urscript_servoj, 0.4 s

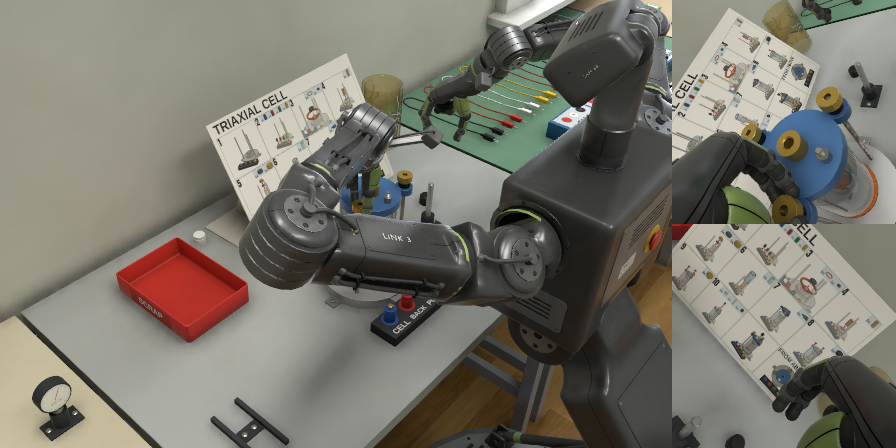R joints 116 64 -101 132 77 -69 55, 407 -191 201, -2 0 -100, 95 30 -2, 38, tips 15 20 125, 23 73 125, 6 74 125, -10 40 66, -22 39 60. L joints 138 58 -117 136 96 -56 39, 347 137 228, -3 4 -100, -77 64 5, 16, tips 20 -31 124, 24 -61 124, 6 -64 124, -10 -42 56, -22 -41 51. Torso joints 364. Base. Camera -288 909 965, 53 -59 -62, -74 -67 1
servoj([2.0166, 1.1229, -1.7703, 2.3043, 1.3482, -1.1992, 0.9548]) # right
rq_move(154) # right
set_thumb([0.015, 0.020, 0.125]) # right
set_index([0.023, 0.073, 0.125]) # right
set_middle([0.006, 0.074, 0.125]) # right
set_ring([-0.010, 0.040, 0.066]) # right
set_little([-0.022, 0.039, 0.060]) # right
servoj([2.4003, 1.0087, -2.0405, 2.3820, 1.6709, -0.9736, 0.6825]) # left
rq_move(211) # left
set_thumb([0.020, -0.031, 0.124]) # left
set_index([0.024, -0.061, 0.124]) # left
set_middle([0.006, -0.064, 0.124]) # left
set_ring([-0.010, -0.042, 0.056]) # left
set_little([-0.022, -0.041, 0.051]) # left
set_torso([0.364])
set_base([0.000, 0.000, 0.0000])

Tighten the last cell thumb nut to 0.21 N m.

servoj([2.0162, 1.1215, -1.7708, 2.3037, 1.3478, -1.1992, 0.9554]) # right
rq_move(153) # right
set_little([-0.021, 0.039, 0.060]) # right
servoj([2.3776, 1.0250, -2.0279, 2.3561, 1.7231, -0.9648, 0.5631]) # left
rq_move(251) # left
set_thumb([0.011, -0.062, 0.110]) # left
set_index([0.021, -0.047, 0.119]) # left
set_middle([0.005, -0.050, 0.117]) # left
